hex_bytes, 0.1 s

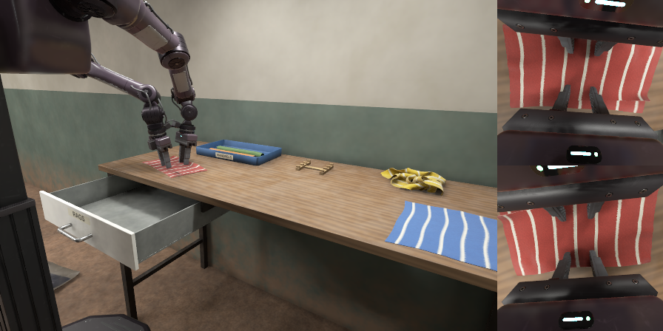R -277 336 1206, -14 98 -11, -63 0 78, 36. L -340 336 1156, 14 98 11, 63 0 -78, 37. Base. Camera 1202, 0 28 96, 100 0 0

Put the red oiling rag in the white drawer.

8017FE80A800800800AB68017FD808800800800AA6800800800
